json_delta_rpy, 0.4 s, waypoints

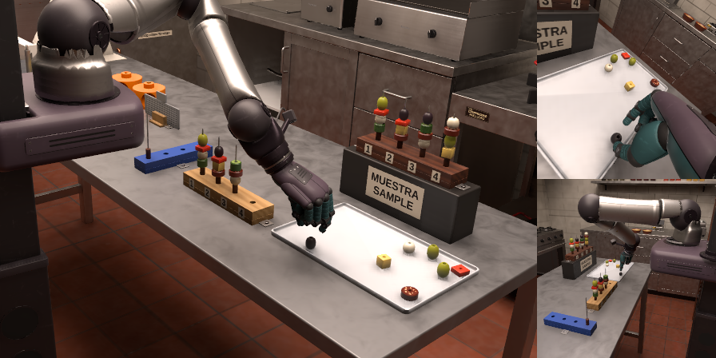R 422 -216 60, 18 10 -98, 44 -90 -1, 17, tips 15 25 125, 15 69 126, 6 44 74, -10 40 66, -21 39 60. Base. Camera -319 -1090 657, 54 74 -41, 82 -57 5

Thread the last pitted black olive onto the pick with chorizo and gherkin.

{"arm": {"position": {"x": 0.3, "y": -3.2, "z": -31.9}, "rotation": {"roll": -0.1, "pitch": 0.0, "yaw": -0.3}, "thumb": {"thumb_x": -0.1, "thumb_y": -0.7, "thumb_z": 0.0}, "index": {"index_x": -0.1, "index_y": -0.4, "index_z": -0.1}, "middle": {"middle_x": -0.1, "middle_y": 0.2, "middle_z": 0.1}, "ring": {"ring_x": 0.0, "ring_y": 0.1, "ring_z": 0.1}, "little": {"little_x": -0.4, "little_y": 0.6, "little_z": -0.6}}, "base": {"forward": -0.1, "left": 0.1, "turn_left": 0.0}}
